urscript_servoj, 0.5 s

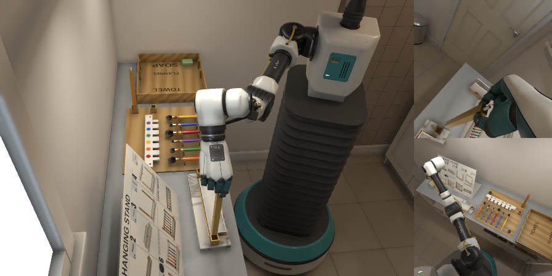R joints 73 13 59 25 -97 -24, 679 -306 300, 1 0 -100, 92 40 1, 3, tips 16 35 124, 16 61 125, 7 45 63, -10 42 56, -22 42 51. Torso joints 345. Base. Camera 1264 -243 1016, -72 -13 -68, -23 97 6
servoj([1.2795, 0.2312, 1.0266, 0.4309, -1.6929, -0.4272])
rq_move(247)
set_thumb([0.016, 0.035, 0.124])
set_index([0.016, 0.061, 0.125])
set_middle([0.007, 0.045, 0.063])
set_ring([-0.010, 0.042, 0.056])
set_little([-0.022, 0.042, 0.051])
set_torso([0.345])
set_base([0.000, 0.000, 0.0000])

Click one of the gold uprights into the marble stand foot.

servoj([1.1230, 0.2549, 1.2094, 0.4744, -1.7011, -0.3797])
rq_move(255)
set_thumb([0.017, 0.045, 0.121])
set_index([0.017, 0.051, 0.121])
set_middle([0.006, 0.045, 0.063])
set_ring([-0.010, 0.042, 0.057])
set_little([-0.021, 0.041, 0.051])
set_base([0.000, 0.000, 0.0006])
